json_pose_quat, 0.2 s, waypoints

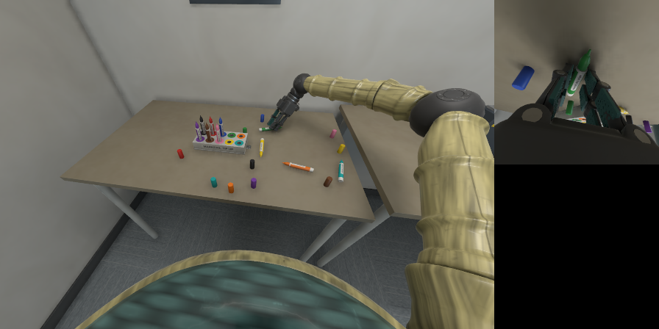R 899 -19 29, -17 47 -87, -94 -34 0, 24. Base. Camera 130 11 517, 68 10 -72, 14 -99 0
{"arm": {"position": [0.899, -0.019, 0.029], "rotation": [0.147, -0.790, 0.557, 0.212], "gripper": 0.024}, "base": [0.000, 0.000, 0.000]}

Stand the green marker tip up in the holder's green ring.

{"arm": {"position": [0.898, -0.019, 0.030], "rotation": [0.147, -0.790, 0.557, 0.211], "gripper": 0.000}}
